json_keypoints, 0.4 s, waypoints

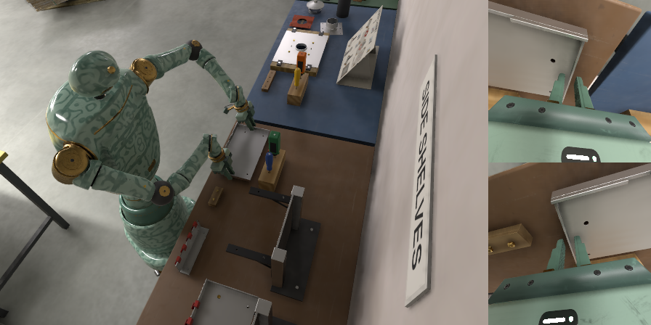R 461 112 32, 34 -1 -94, 2 100 0, 19. L 466 420 32, 35 0 -94, 1 100 0, 20. Base. Camera 885 -664 1273, -25 55 -80, 95 32 -7
{"right": {"points": [420.5, 113.2, 144.5, 460.9, 92.8, 31.7, 461.8, 132.1, 31.7]}, "left": {"points": [424.6, 421.0, 144.2, 466.6, 440.3, 31.7, 466.1, 400.6, 31.7]}, "base": [0.0, 0.0, 0.000]}

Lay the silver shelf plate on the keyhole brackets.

{"right": {"points": [421.0, 111.9, 147.1, 461.4, 100.7, 34.2, 461.9, 121.1, 34.2]}, "left": {"points": [424.8, 418.9, 145.8, 466.4, 428.2, 33.2, 466.1, 408.2, 33.2]}}
